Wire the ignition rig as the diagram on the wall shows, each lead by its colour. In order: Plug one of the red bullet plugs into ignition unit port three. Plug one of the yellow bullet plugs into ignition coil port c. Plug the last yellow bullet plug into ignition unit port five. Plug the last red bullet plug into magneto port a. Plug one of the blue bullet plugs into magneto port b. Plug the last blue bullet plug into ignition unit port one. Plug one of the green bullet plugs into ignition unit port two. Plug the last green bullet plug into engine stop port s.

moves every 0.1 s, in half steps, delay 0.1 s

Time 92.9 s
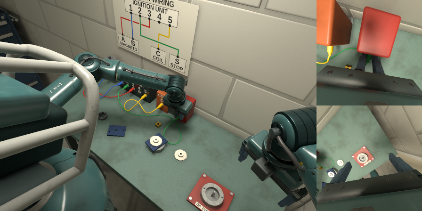C544 R565611302515598508546500411110e562578226 L528656392517596521579500439027e445592388

hold
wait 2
L493472492
L485440485
L472418483500498500500
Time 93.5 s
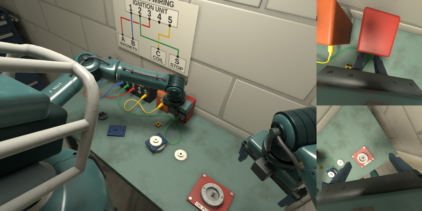C544 R565611302515598508546500411110e562578226 L527652391517596521579500439028e443589389

L456418486498496501500e460448506
L432430496496492502500
L409446509496488502500
L397460516496486502500
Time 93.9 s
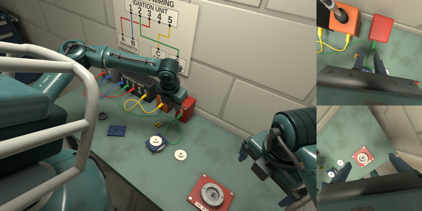C544 R565611302515598508546500411110e562578226 L515635389515597521582500442028e430579392

L393466518496486502500
L392470520497484504500e403488515
L392472520497484504500e405488506
L392472520495484503500e401494502
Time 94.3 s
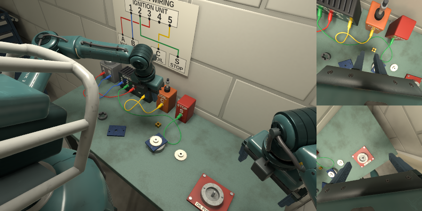C544 R565611302515598508546500411110e562578226 L491628393512597521588500452028e408576395

L390470520495484503500
L391470521496484502500
L391470521496484502500
L391470521495484503500
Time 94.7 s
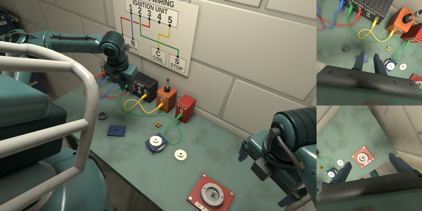C544 R565611302515598508546500411110e562578226 L468621398509598520593499462028e386578394

L394470519496486505500
L398472517497486504500e421518473
L402474517496486502500e427520472
L417478516496488502500
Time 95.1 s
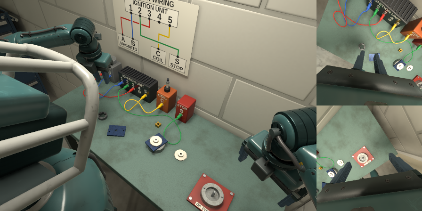C544 R565611302515599508546500411110e562578226 L445614402506598518596500473028e368583388

L436482512498490501500
L465490508
hold
hold
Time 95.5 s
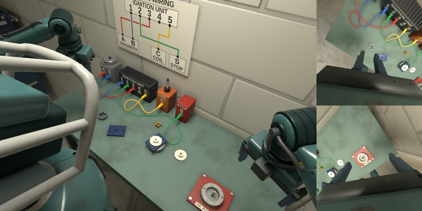C544 R565611302515598508546500411110e562578226 L434611404504598517597499478028e362586386

hold
hold
hold
hold
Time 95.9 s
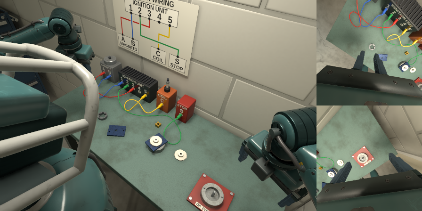C544 R565611302515598508546500411110e562578226 L434611404504598517597500478028e363586386

hold
hold
hold
hold
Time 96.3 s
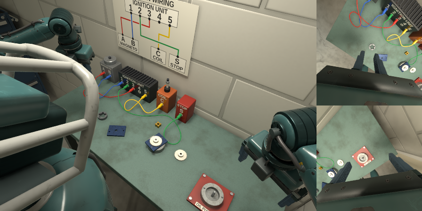C544 R565611302515598508546500411110e562578226 L434611404504598517598500478028e363586386

hold
hold
hold
hold
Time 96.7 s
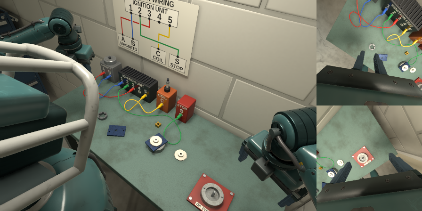C544 R565611302515598508546500411110e562578226 L434611404504598517598500478028e363586386

done
